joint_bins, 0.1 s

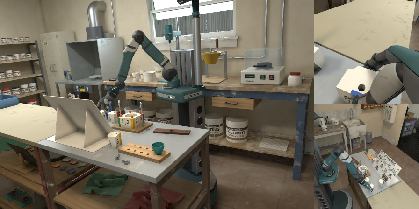R joints 25 30 127 -20 52, 551 -186 877, 44 32 -84, 43 -89 -12, 55, tips 15 9 124, 24 78 126, 7 80 125. Torso joints 612. Base. Camera 1182 1421 1346, -55 -79 -26, -81 59 -8

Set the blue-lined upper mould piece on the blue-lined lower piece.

128 127 122 141 113 105 128 128 128 128 128 128 128 128 128 128 128 128 128
